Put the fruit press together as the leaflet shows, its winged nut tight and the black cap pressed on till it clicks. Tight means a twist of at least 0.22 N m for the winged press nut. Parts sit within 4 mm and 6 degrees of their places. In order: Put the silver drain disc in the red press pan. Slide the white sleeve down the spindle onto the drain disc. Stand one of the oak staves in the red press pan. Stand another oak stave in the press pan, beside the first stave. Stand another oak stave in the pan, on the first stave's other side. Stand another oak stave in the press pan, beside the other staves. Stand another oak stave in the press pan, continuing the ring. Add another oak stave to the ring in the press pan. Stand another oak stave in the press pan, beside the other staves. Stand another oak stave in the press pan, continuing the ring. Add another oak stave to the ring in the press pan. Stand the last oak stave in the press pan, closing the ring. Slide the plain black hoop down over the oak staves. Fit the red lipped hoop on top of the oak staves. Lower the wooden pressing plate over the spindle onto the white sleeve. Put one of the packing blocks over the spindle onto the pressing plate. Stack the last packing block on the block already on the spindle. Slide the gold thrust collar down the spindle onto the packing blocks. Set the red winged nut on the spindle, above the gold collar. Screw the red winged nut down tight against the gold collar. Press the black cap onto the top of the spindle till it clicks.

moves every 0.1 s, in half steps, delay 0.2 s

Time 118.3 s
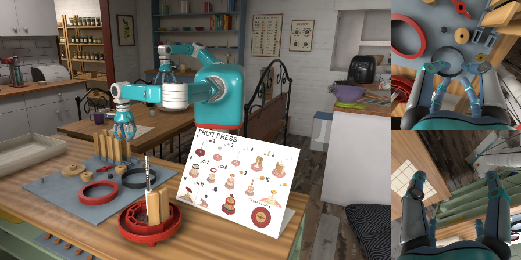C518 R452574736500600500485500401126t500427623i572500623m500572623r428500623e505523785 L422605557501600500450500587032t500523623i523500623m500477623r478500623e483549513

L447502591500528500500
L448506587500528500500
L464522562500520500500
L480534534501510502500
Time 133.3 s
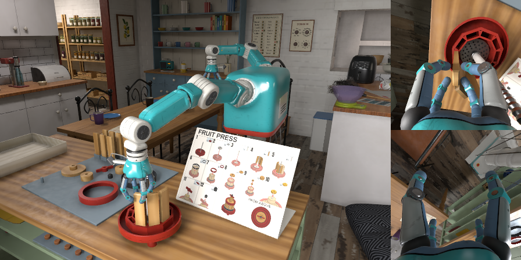C518 R528574730500600500456500410126t500427623i572500623m500572623r428500623e593523762 L458613446498600500450499587032t500522623i522500623m500477623r477500623e506542498

L511410491
L524402496500502500500
L533398507500504500500
L532400526501506498500e551432504
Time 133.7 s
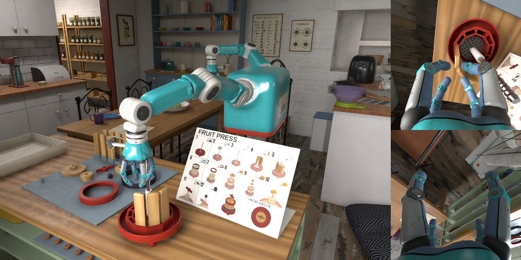C518 R528574730500600500456500410126t500427623i572500623m500572623r428500623e593523762 L459600445498600500450499587032t500522623i522500623m500477623r477500623e508537498

L522410546502508499500
L503444571502508501500
L484480593500506500500
L471504602500506500500
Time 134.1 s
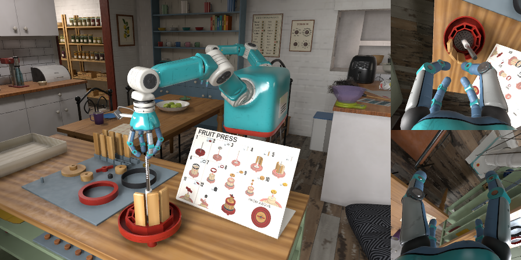C518 R528574730500600500456500410126t500427623i572500623m500572623r428500623e593523762 L465577452498600501455498589032t500522623i522500623m500477623r477500623e519523499

L465516600
L465520600500504500500
L465522602500506500500
L465520602502506501500
